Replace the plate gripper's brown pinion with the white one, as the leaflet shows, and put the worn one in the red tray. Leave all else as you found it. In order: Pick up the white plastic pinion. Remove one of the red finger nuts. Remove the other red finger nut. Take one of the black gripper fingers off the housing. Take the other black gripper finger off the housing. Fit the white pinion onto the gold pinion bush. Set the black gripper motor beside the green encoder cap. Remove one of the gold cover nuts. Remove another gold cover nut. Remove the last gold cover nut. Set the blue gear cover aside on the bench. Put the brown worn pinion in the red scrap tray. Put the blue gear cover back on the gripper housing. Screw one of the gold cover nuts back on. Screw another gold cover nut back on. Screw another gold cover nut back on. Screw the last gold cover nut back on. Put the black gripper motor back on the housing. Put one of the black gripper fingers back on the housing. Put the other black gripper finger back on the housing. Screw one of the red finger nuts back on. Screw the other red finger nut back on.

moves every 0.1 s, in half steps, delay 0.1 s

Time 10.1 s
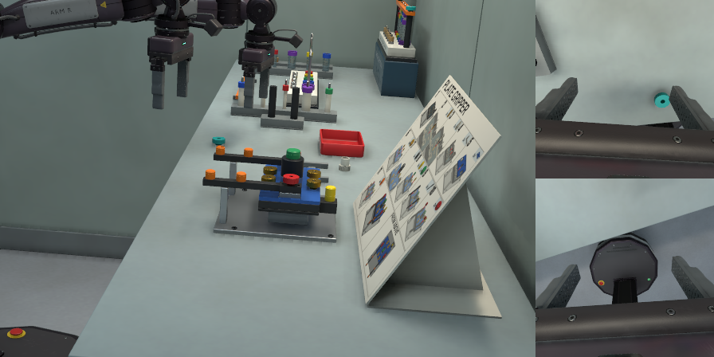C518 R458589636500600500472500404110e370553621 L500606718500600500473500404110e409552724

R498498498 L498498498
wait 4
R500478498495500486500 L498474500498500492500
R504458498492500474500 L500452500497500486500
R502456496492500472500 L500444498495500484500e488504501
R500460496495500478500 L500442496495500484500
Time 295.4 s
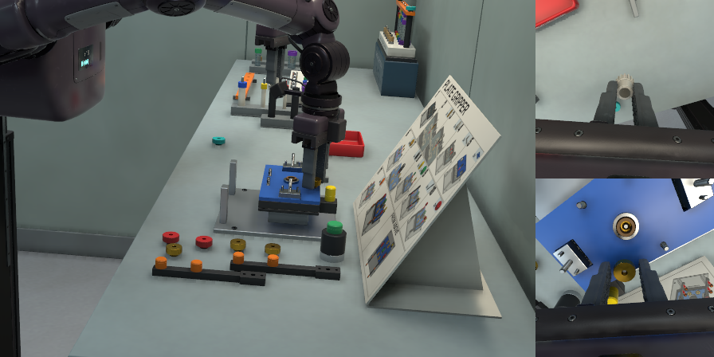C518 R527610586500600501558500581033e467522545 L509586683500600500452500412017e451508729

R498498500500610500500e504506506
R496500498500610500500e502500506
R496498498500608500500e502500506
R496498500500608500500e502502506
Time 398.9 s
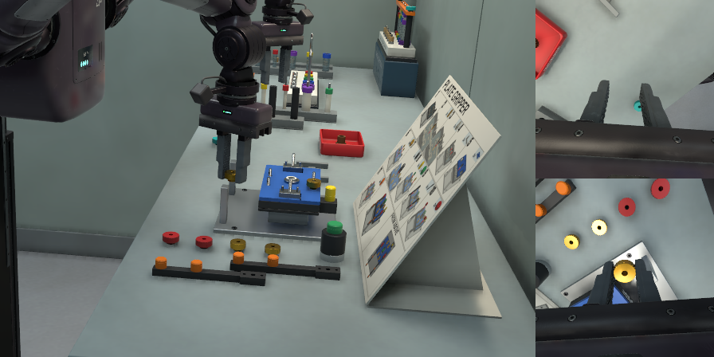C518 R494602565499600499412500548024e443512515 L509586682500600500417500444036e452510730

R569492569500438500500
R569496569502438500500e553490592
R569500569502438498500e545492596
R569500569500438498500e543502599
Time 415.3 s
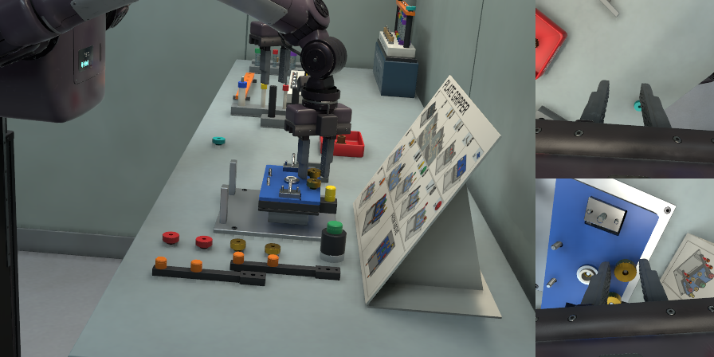C518 R528611599500600500588500547033e467516559 L509586683500600500417500444036e452510730

R498498498502392500500e504508502
R498500498500392500500e504506504
R496498498500390498500e502500506
R496500498500390500500e502506504
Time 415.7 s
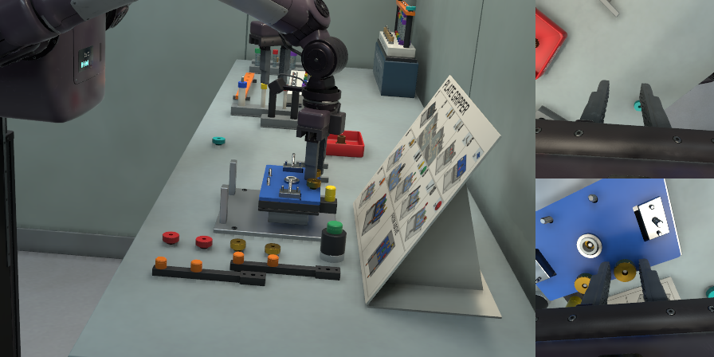C518 R528611599500600500525500597033e467515560 L509586683500600500417500444036e452510730

R498498498500392500500e502506504
R498498500500392500500e504506504
R496498498500392500500e502504504
R496500498502392500500e502502506
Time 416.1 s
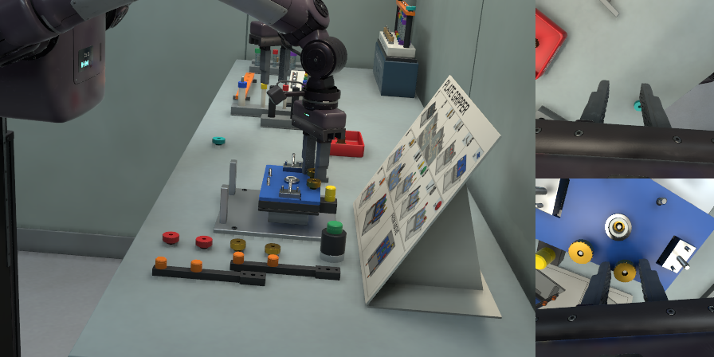C518 R528611599500600500445500583033e467515560 L509586683500600500417500444036e452510730

R496498498502390500500e502502506
R498498498500390500500e504506504
R498498498500392500500e504506506
R498500500500392500500e501500510
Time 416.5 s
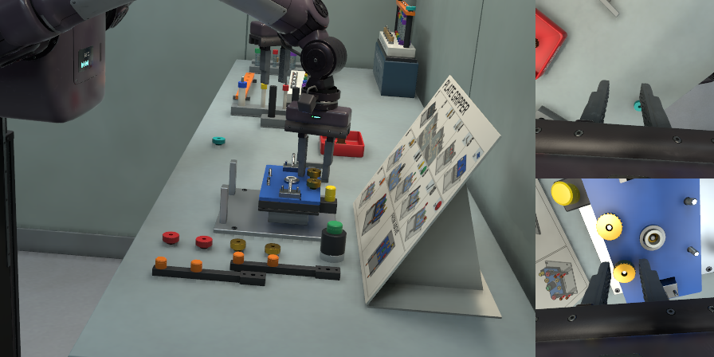C518 R528611599500600500401500515033e466515559 L509586683500600500417500444036e452510730

R496500500500392500500
R496498498500416500500
R496496498500460500500
hold
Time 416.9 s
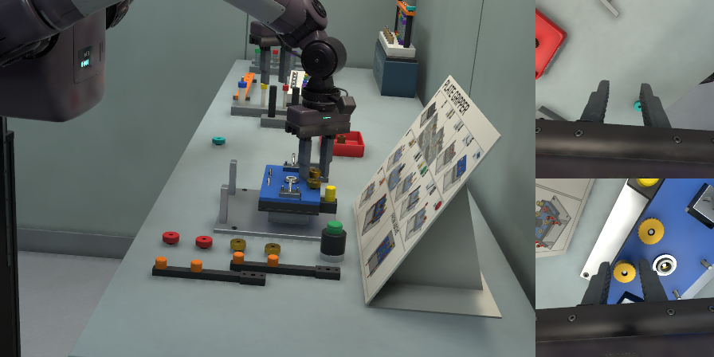C518 R528611599500600500418500443033e465513561 L509586683500600500417500444036e452510730

hold
hold
R496500498500500500467
hold
hold
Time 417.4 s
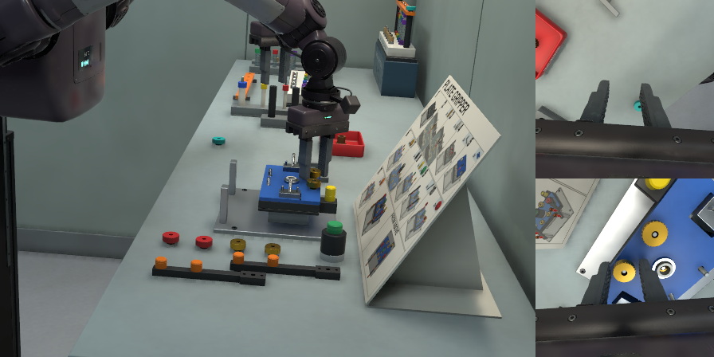C518 R528611599500600500421499439033e465512562 L509586683500600500417500444036e452510730

R498498498
hold
hold
R496498498500526500500
R496498498500570500500
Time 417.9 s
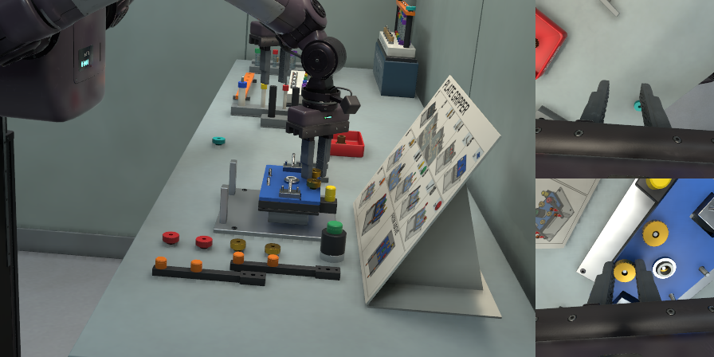C518 R528611599500600500421500439024e465512562 L509586683500600500417500444036e452510730

R496498498500598500500
R496498498500608500500
R496498498500610500500
R496498498500608500500
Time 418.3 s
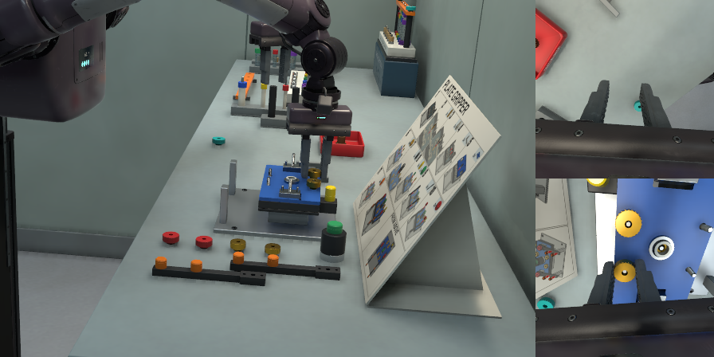C518 R528611599500600500400500501024e467517559 L509586683500600500417500444036e452510730

R496498498500608500500
R496498498500608500500
R496498498500610500500e504514500
R496498498500610500500e500500506
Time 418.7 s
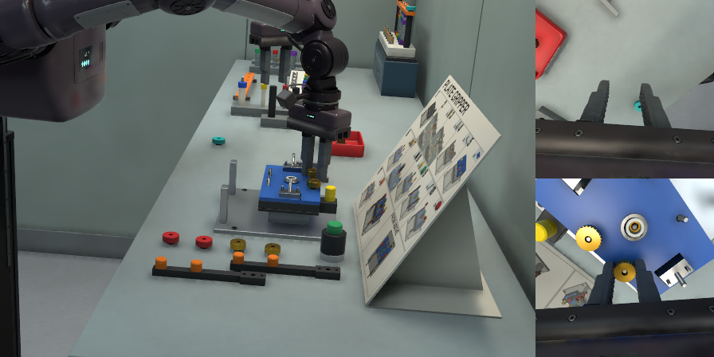C518 R528611599500600500434500575024e469523556 L509586683500600500417500444036e452510730

R496498498500608500500e499498508
R496498498500608500500
R496498498500608500500e504506506
R496498498498610500500e499496510
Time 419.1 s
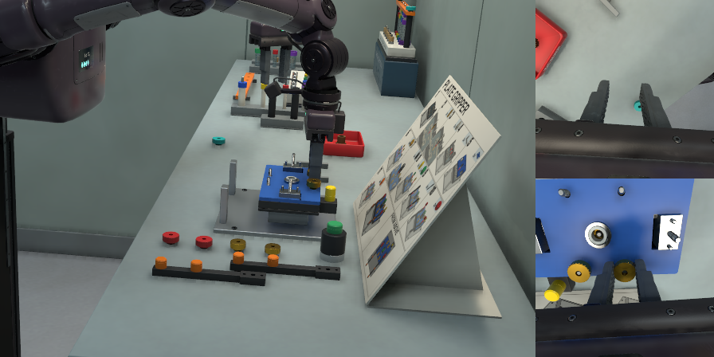C518 R528611599500600500511500599024e469524555 L509586683500600500417500444036e452510730

R496498498498610500500e501500510
R496498498500608500500e502504506
R496498498500608500500e501502508
R496498498500610500500e503504510
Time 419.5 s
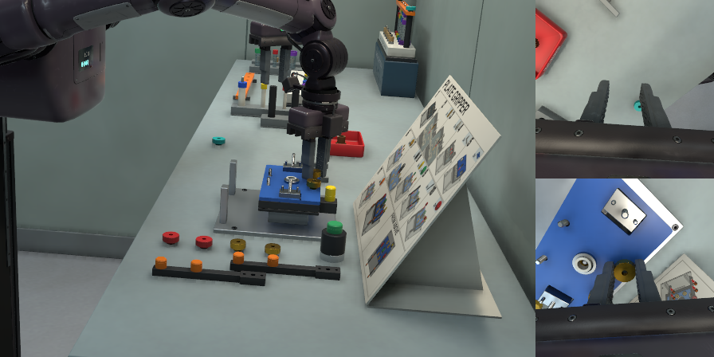C518 R528611599500600500581500559024e469523555 L509586683500600500417500444036e452510730

R496498498500610500500e503506508
R496498498500608500500e503504508
R496498498500608500500e503502510
R496498498500610500500e503502510
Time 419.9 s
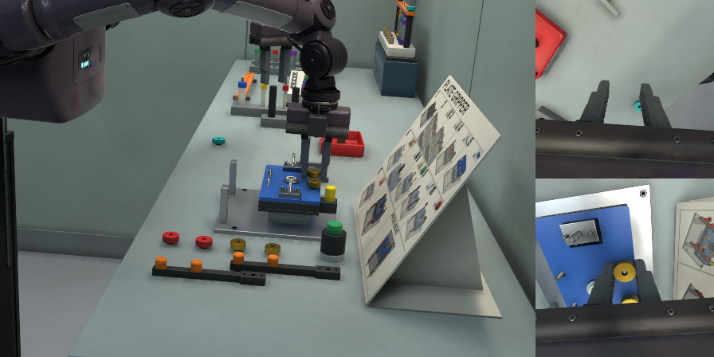C518 R528611599500600500598500479024e469523555 L509586683500600500417500444036e452510730

R496498498500610500500e503506508
R496498498500610500500e503504508
R496498498500608500500e502504506
R496498498500608500500e503506508
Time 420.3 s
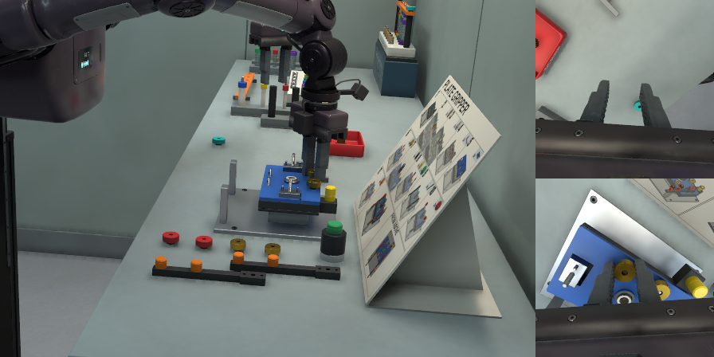C518 R528611599500600500550500413024e469523555 L509586683500600500417500444036e452510730

R496498498500584500500
R496498498500540500500
hold
hold
